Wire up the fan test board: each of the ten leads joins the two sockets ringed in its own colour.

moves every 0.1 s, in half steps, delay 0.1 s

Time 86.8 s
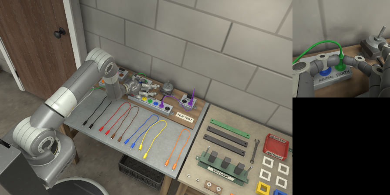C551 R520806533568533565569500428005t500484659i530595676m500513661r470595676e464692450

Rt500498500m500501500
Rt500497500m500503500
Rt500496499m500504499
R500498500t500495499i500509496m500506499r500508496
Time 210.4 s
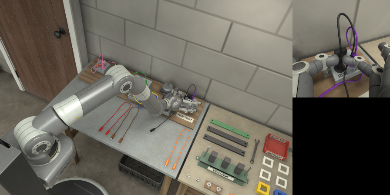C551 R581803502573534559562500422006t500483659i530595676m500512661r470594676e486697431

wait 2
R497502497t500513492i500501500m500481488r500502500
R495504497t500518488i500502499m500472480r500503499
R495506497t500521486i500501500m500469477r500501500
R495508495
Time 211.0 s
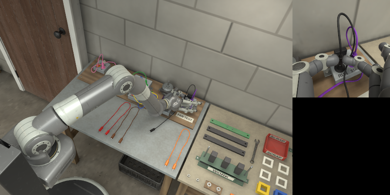C551 R581803502574534559562500422006t500483659i530596676m500512661r470596676e486697431

R495512495t500521486i500499501r500499500
R495514495m500468476r500499500
R496514495
R496514495
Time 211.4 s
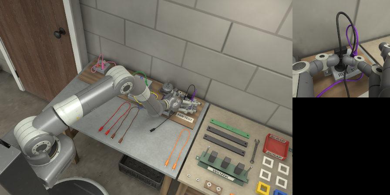C551 R581805502574533559563500422005t500484659i530596676m500512662r470595676e487698431

R495518495
R495520495
R495520495
R495518495
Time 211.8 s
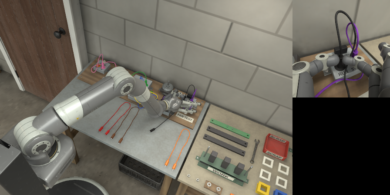C551 R581806502574533559563500422005t500484659i530595676m500512662r470595676e487699431

hold
hold
R495514495
R494510493
R495508495
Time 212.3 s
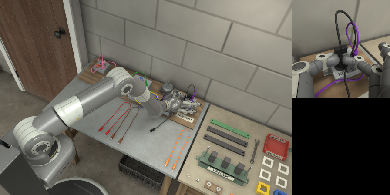C551 R581806502574533559563500422005t500484659i530595676m500512662r470595676e487700431

hold
hold
R497504497t500520487i500502498m500470478r500502499
R499500498t500510493i500514492m500484488r500513493
Rt500499498i500517491m500500496r500521488
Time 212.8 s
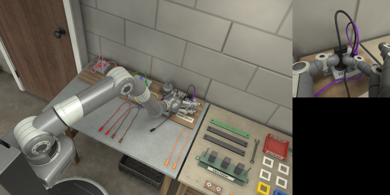C551 R581806502574534559563500422005t500484659i530595676m500512662r470595676e487699431

Rt500495499i500522486m500507498r500523486
Rt500495499i500516489m500508498r500518487
R498498499t500495499i500511490m500507500
R493492496t500498500m500503501r500504496
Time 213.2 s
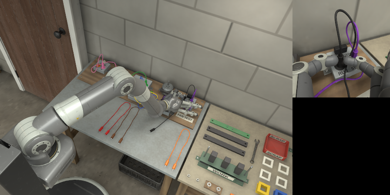C551 R581806501573534559562500422013t500480658i530617664m500517659r470621661e487699431

R485482490m500500501r500505496e492476502
R476460480t500501500i500502498e487450497
R465438470498500501500t500501500r500504496
R456426461493502510500r500501499
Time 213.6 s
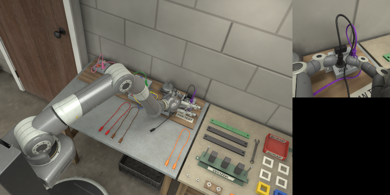C551 R578802499573534559563500422018t500478658i530624657m500519660r470624658e485693430

R450422454486502518500
R441438446478502527500
R433464434472504533500
R432484430469504536500
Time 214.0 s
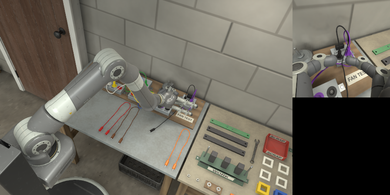C551 R566787489569548554561500421017t500479658i530624657m500519660r470625657e477668425

R435494433467504538500
R440502436467504538500
R443508437469504536500
R445518439467504536500
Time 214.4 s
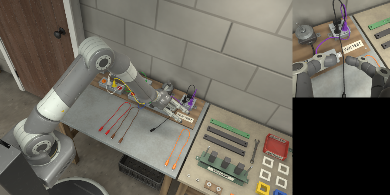C551 R552786474554575538559498419017t500479658i530624657m500519660r470625657e467652418

R446528440467504538500
R449546446465504539500
R454564448463504539500e528536519
R464584460463504539500
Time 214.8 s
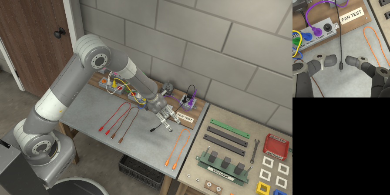C551 R539792461532593516557495418017t500479658i530624657m500519660r470625657e466650417

R477598471467504536500
R485594483476502525500
R492574492489500511500
R497542497
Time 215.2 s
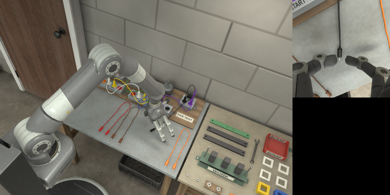C551 R533812454507600493557490418017t500479658i530624657m500519660r470625657e476666424

R499514498
hold
hold
R500500500
